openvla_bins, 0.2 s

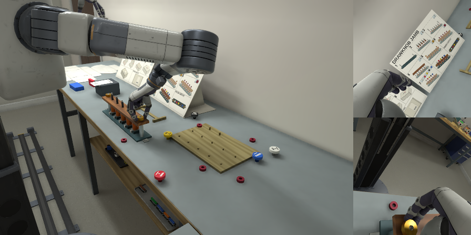R -142 -2 994, 0 91 42, -100 2 -4, 16, tips 7 32 123, 23 62 125, 6 63 125, -10 43 56, -22 42 51. L -433 -499 1269, 0 91 42, -99 6 -12, 96, tips 15 12 123, 21 -106 124, 4 -106 125, -13 -107 122, -28 -104 102. Base. Camera 509, -1 -91 -42

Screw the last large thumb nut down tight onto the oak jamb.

129 128 128 127 136 132 1 129 128 128 128 128 128 128 128 128 128 128 128 128 128 128 128 128 128 128 128 128 255 128 128 128 128 128 128 128 128 128 128 128 128 128 128 128 128 128 128
